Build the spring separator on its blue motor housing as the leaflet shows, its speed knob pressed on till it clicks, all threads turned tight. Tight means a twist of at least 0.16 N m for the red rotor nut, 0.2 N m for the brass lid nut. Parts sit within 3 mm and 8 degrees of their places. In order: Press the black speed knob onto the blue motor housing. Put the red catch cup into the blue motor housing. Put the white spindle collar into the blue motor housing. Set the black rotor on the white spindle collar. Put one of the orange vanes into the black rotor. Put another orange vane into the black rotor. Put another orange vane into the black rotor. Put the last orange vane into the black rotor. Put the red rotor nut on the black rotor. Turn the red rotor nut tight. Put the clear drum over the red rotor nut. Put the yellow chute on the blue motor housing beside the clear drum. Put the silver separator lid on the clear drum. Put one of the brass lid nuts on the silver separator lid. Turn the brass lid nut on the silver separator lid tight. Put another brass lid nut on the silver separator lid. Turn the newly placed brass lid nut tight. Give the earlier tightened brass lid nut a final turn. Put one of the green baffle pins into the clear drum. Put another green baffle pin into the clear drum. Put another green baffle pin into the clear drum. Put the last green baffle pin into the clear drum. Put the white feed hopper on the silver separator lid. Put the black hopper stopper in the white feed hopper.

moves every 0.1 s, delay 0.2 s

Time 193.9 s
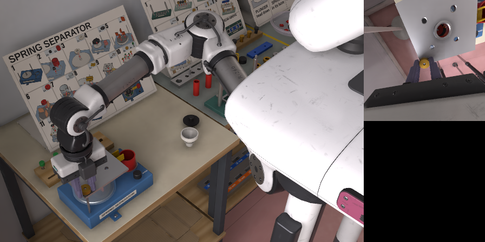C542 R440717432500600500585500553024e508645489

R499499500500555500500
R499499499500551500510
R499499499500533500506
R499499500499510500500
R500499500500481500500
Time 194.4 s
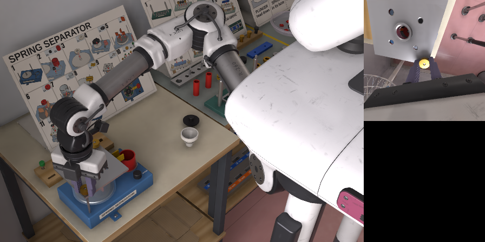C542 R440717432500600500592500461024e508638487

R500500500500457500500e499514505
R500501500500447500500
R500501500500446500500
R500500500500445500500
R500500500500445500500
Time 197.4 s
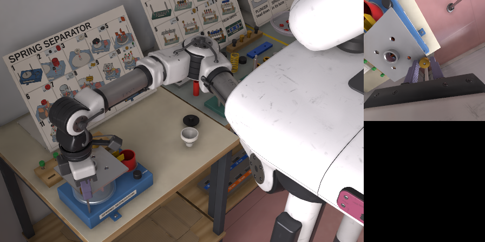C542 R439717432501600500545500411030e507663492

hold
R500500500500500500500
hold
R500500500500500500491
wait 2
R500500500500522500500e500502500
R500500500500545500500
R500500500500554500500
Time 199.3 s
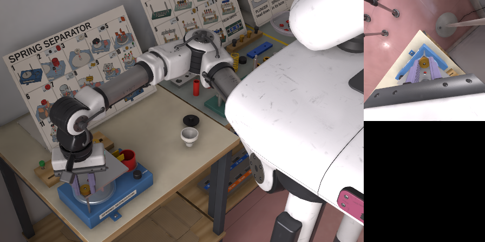C542 R440717432500600500400500504024e508657492

R499500500500555499500
R499500500500555499500
R499500500500554500500e500495499
R499500500500554500500
R499499500500555500500
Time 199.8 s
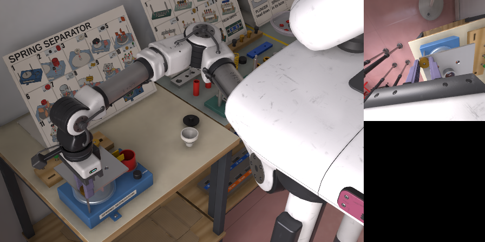C542 R440717432500600500443500582024e508654491

R499499500500555500500
R499499500500555500500
R499499500500554499500
R499499500500554499500
R499499500500555500500
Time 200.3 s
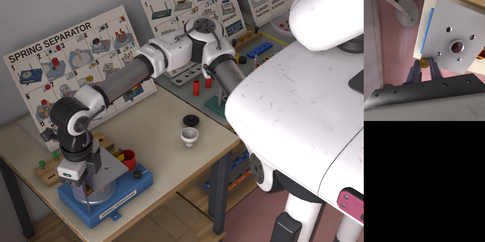C542 R440717432500600500548500588024e508648490

R499499500501555500500
R499499500501554500500e500490497
R499499500500554500500
R499499500500555500500
R499499500500551500510
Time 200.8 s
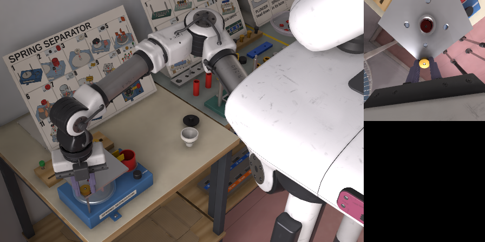C542 R440717432500600500599500516024e508643489

R499499500500533500506
R499499500500510500500
R500500500500481500500
R500500500500457500500
R500500500500447500500
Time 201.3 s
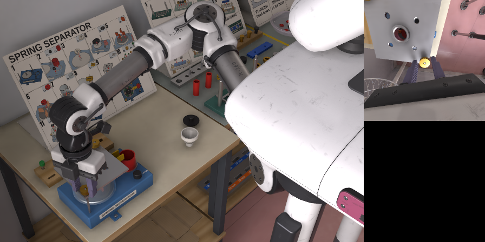C542 R439717432500600500595500469034e508639487

R500500500500445500500
R500500500500445500500
R501500500501445500500
R500500500500445501500e500514504
R500500500500445500500
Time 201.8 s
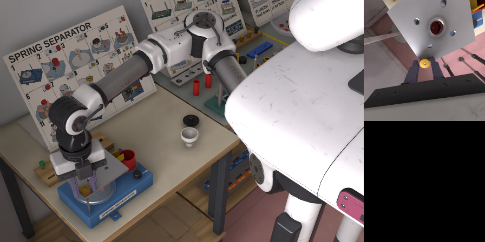C542 R439717432501600500577499563030e508645489

R500501501500445500500
R500500500500445500500
R500500500500445501500
R500500500500445500500
R500501500500446500500
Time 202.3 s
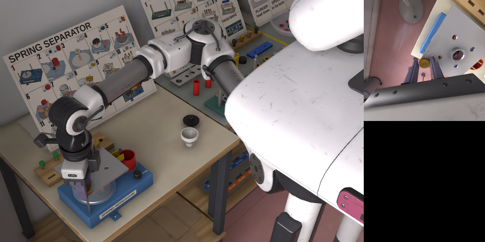C542 R439717432500600500486500599030e508651491

R500500500500446500500
R501500500500445500500e499511501
R500500500500445500500
R500500500500445500500
R500500500499445500500
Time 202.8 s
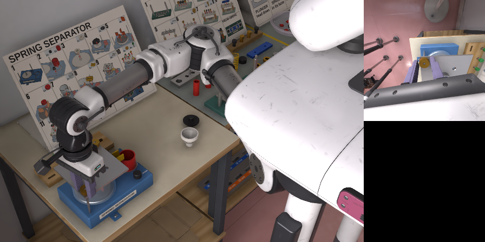C542 R439717432500600500408500540030e507656491

R500500500499445500500
R500500500500445500500
R500500500500445500500
R500500500500445500500
R500500500500445501500
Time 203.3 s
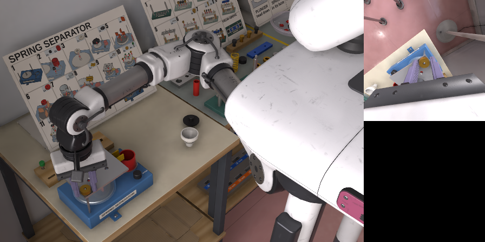C542 R439717432501600500418500443030e507659492

R500500500500445501500
R500500500500446500500
R500500500500449500470e499507500
R500500500500467500500
R500500500500486500500
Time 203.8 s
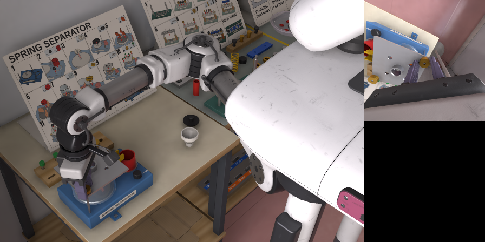C542 R439717432500600500504500400030e507662492

hold
hold
hold
hold
R500500500500522500500
R500500500500543500500
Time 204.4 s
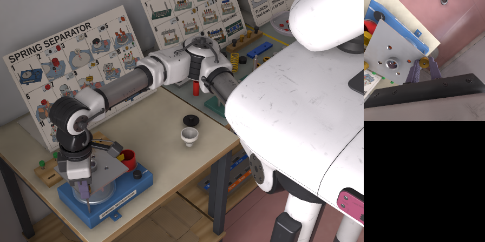C542 R439717432500600500516500401023e507663492

R500500500500551500500
R500500500500552499500
R500500500500553499500e499496499
R500500500500552500500
R500500500501552500500
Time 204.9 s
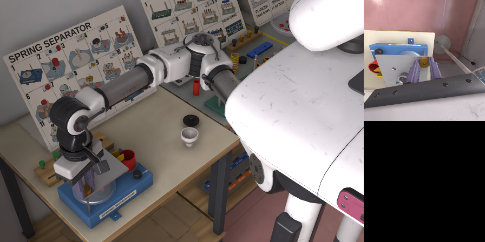C542 R440717432500600500441500419023e507661492

R500500500501552500500
R500500500500552499500
R500500500500552499500e499496499
R500500500500553500500
R500500500500553500500
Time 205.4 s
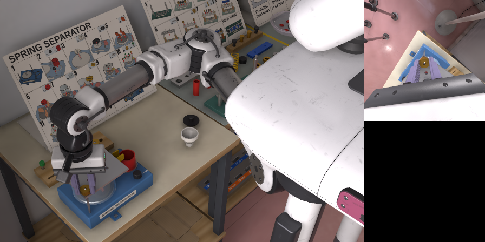C542 R440717432500600500401500513023e508657491

R499500500500552500500
R499500500500552499500
R499500500500552499500
R499500500500552500500
R499500500500552500500e500494499
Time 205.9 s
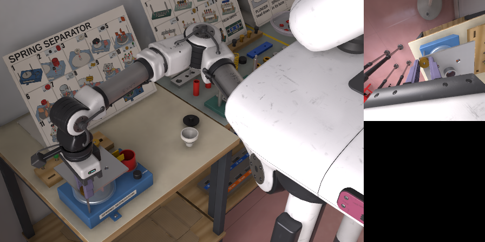C542 R440717432501600500455500589023e508653491

R499500500500553500500
R499500500500553500500
R500500500500553500500
R500500500500553500500
R500499499500553500500
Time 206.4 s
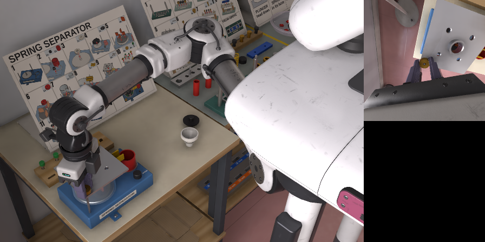C542 R439717432500600500548500588023e508648490

R500499499500553500500
R500499499500550500500e500491497
R499500499500532500500
R499500500
hold
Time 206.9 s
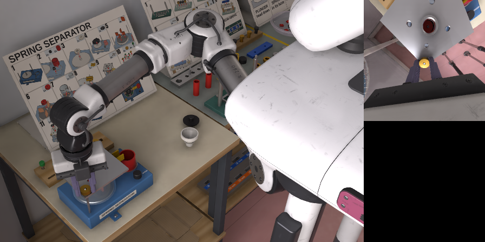C542 R440717432500600500597500526024e508644489

hold
R499500500500502500510
hold
hold
hold
hold
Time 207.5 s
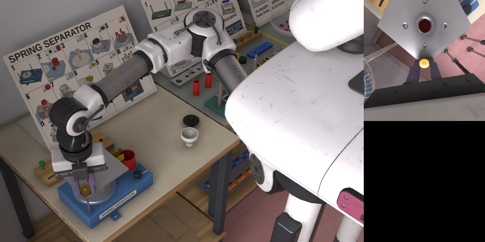C542 R440717432501600500598499521023e508643489

hold
R500495500500498500500
R500487501500496500500
R500482505500488500505
R501482512500476500500
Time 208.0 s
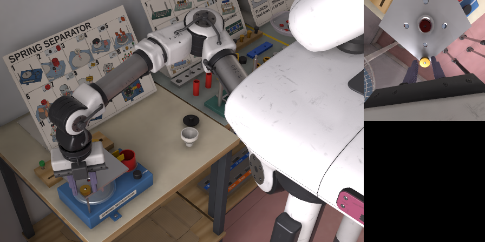C542 R439714432500600500597500523033e508642488

R501485518500467500500
R500490523500464500500
R500493524500464500500
R500495525500464500500
R500496525500463500500
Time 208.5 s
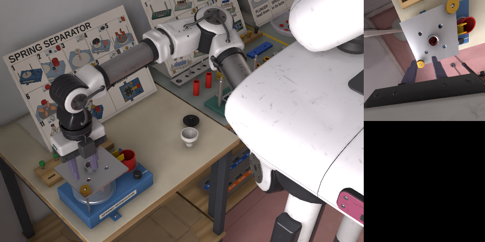C542 R440707442500600500569500572038e515644491

R501498526500463500500
R501499526500464500500
R500500525500464501500
R500502525500464501500e511514506
R500503525500464500500e509513505
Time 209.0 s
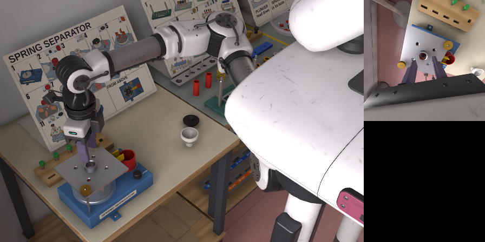C542 R440706455500600500509500600038e521649495

R500505526500464500500e508512504
R500506525501463500500e508512504
R500511521500465500500
R500516516500468500500
R500519510500477500500
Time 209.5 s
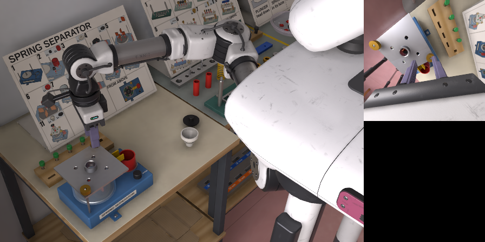C542 R440708467500600500450500587038e525655497

R500518504500489500500
R500513501500497501462
hold
hold
hold
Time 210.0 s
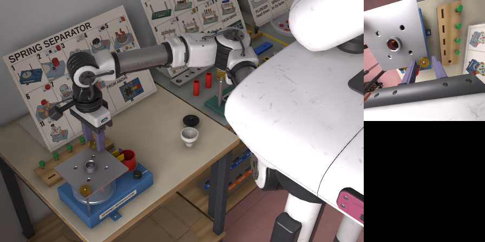C542 R440717471500600499429500570030e527661498

R500500500
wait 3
R500500500500521499500
R500500500500542499500
R500500500500550499500
R500500500500550499500
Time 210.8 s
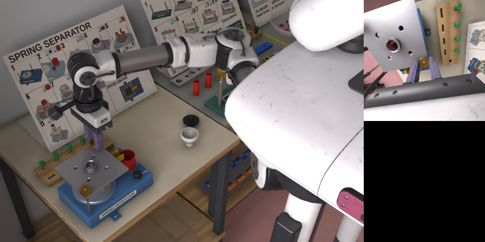C542 R440717471500600499444500583024e527660498

R500500500500551499500
R500500500500551500500
R500500501500551500500e501498500
R500500501500552499500
R499500501500552499500
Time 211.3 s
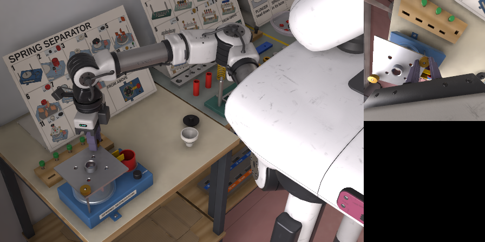C542 R440717471500600500533500595024e527657497

R500500501500551500500
R500500501500551500500
R500500501500552499500
R500500501500552499500
R501500500500548500500
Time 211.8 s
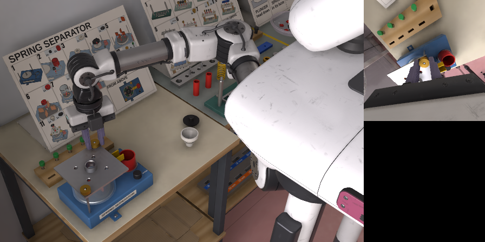C542 R440717471500600499595500530024e527654497

R501500500500531500500
hold
R501500500500502499500
hold
R500500500500502500500
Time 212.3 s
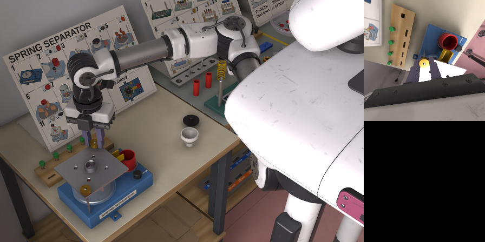C542 R440717471500600500597500475023e527651497

R500500500500512500500e499502500
R500500500500520500500
R500500500500516500500
hold
hold
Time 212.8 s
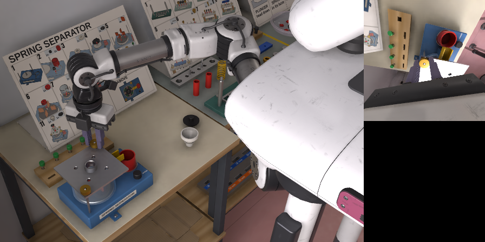C542 R440717471500600500591500459023e527651496

R500500500500502500510
hold
hold
hold
hold
